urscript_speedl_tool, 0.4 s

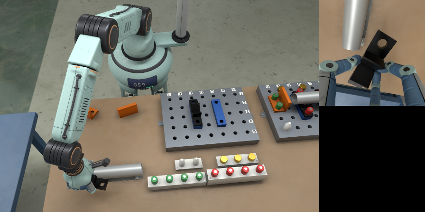R -276 867 303, 0 100 2, -20 2 -98, 27, tips 0 -31 147, 8 15 141, -7 15 140. Base. Camera 961, -2 81 59, 100 3 0

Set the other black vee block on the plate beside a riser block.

speedl(in_tool([0.157, -0.158, -0.064, -0.01, 0.00, 0.48]), a=5)
rq_move(233)
set_thumb([0.000, 0.000, 0.000])
set_index([0.000, 0.000, 0.000])
set_middle([0.000, 0.000, 0.000])
set_base([0.000, 0.000, 0.000])
